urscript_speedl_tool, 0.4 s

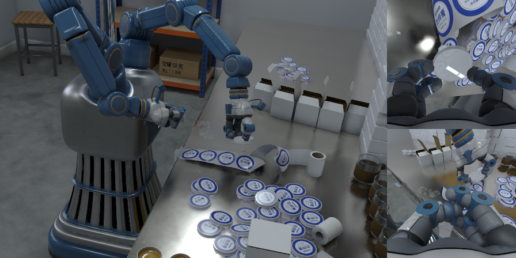R -4 640 1221, 84 32 44, 44 8 -89, 0, tips 0 5 100, 20 1 107, -20 -4 103. L 193 702 1219, 10 89 -45, 34 -46 -82, 44, tips 0 36 108, 17 -35 110, -17 -27 108. Camera 803, 3 49 87, 100 -6 0

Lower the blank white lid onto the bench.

speedl(in_tool([0.069, -0.046, 0.130, 0.32, -0.18, 1.31]), a=5) # right
rq_move(255) # right
set_thumb([0.000, 0.000, 0.000]) # right
set_index([0.000, 0.000, 0.000]) # right
set_middle([0.000, 0.000, 0.000]) # right
speedl(in_tool([0.042, -0.138, -0.129, 0.33, -0.12, -0.57]), a=5) # left
rq_move(190) # left
set_thumb([0.000, 0.000, 0.000]) # left
set_index([0.000, 0.000, 0.000]) # left
set_middle([0.000, 0.000, 0.000]) # left
